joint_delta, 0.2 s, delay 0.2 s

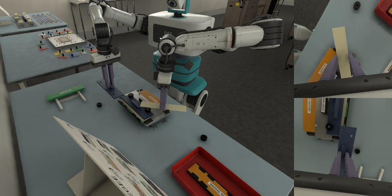R joints 117 25 -112 92 -66 80 -18, 476 -110 958, 0 0 -100, 98 -22 0, 13. L joints 120 42 -114 111 108 -79 3, 422 180 945, 2 1 -100, 87 50 2, 39. Torso joints 314. Base. Camera 914 506 1404, -62 -52 -59, -65 76 0

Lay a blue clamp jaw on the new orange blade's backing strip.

R502500501500501501500487 L481385578550511513305494 B500500500
